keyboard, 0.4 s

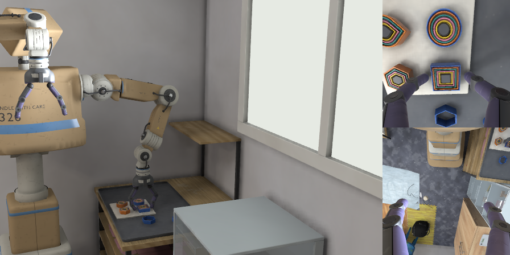R -487 268 1426, 0 100 0, 90 0 43, 126, tips 0 -74 146, 0 74 147. L -200 750 1814, 0 100 0, 93 0 36, 60, tips 0 39 146, 0 -38 147. Base. Camera 781, 0 21 98, 100 -1 0

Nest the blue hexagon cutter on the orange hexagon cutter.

L> d4 r26 s11 e1 z7 index 0 1 0
